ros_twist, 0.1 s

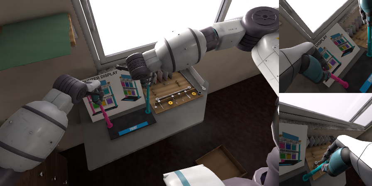R 654 157 291, 0 -1 -100, 77 -64 0, 3, tips 22 46 153, 30 71 154, 6 70 155. L 607 425 292, -1 1 -100, -99 17 1, 3, tips 25 -45 152, 30 -67 153, 6 -69 154. Base. Camera 132 279 865, 63 -9 -77, -21 -98 -5

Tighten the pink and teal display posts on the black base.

right_twist: {linear: {x: 0.000, y: 0.000, z: 0.000}, angular: {x: 0.00, y: 0.00, z: 0.00}}
right_gripper: {position: 0.000}
right_thumb: {thumb_x: 0.000, thumb_y: 0.000, thumb_z: 0.000}
right_index: {index_x: 0.000, index_y: 0.000, index_z: 0.000}
right_middle: {middle_x: 0.000, middle_y: 0.000, middle_z: 0.000}
left_twist: {linear: {x: -0.003, y: 0.003, z: 0.000}, angular: {x: -0.03, y: 0.01, z: -1.36}}
left_gripper: {position: 0.000}
left_thumb: {thumb_x: 0.000, thumb_y: 0.000, thumb_z: 0.000}
left_index: {index_x: 0.000, index_y: 0.000, index_z: 0.000}
left_middle: {middle_x: 0.000, middle_y: 0.000, middle_z: 0.000}
cmd_vel: {linear: {x: 0.000, y: 0.000}, angular: {z: 0.00}}
